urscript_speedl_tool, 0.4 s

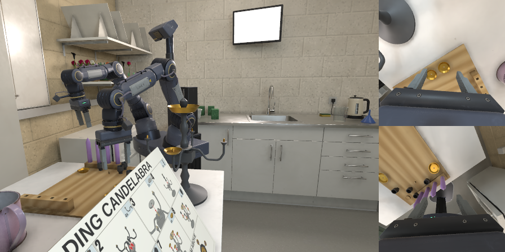R -505 198 1048, 10 99 12, -75 0 67, 73. L -259 280 737, 0 100 0, -73 0 -68, 73. Base. Camera 1330, 0 20 98, 100 1 0

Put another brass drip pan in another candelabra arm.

speedl(in_tool([0.117, -0.073, 0.168, -0.02, -0.22, -0.07]), a=5) # right
rq_move(86) # right
speedl(in_tool([-0.073, 0.030, 0.126, -0.01, 0.00, 0.47]), a=5) # left
rq_move(85) # left
set_base([0.000, 0.000, 0.000])
